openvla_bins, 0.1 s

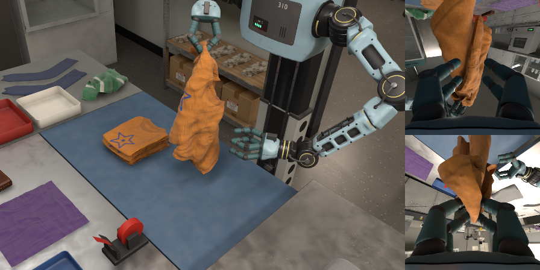R 3 -247 1113, -6 99 12, 100 6 4, 0, tips 18 -10 129, 19 6 127, -19 9 128, -19 -8 129. L 105 19 1213, -97 -18 18, -25 57 -78, 39, tips 19 28 131, 19 -28 131, -19 -28 131, -19 28 131. Base. Camera 994, 7 -80 -60

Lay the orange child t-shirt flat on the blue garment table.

128 128 128 128 128 128 0 128 128 128 128 128 128 128 128 128 128 128 128 122 128 129 128 128 128 85 128 128 128 128 128 128 128 128 128 128 128 128 128 128 128
